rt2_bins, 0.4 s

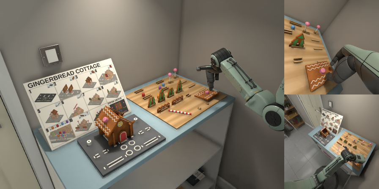R 563 -54 76, 4 -13 -99, 86 -50 10, 17, tips 19 31 149, 20 82 150, 8 52 89, -13 49 79. Camera -253 689 631, 80 -32 -50, -39 -92 -4

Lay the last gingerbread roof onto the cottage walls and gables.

0 130 126 123 142 153 125 217 128 128 128 128 128 128 128 128 128 128 128 128
